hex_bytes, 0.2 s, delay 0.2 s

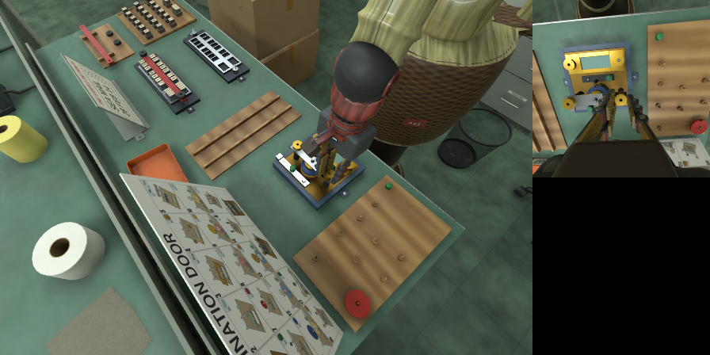R 121 537 295, 0 100 0, 60 0 -80, 23. Base. Camera 635, -4 88 47, 100 4 0

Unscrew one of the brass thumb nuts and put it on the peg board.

800800800800800800BF5800800800
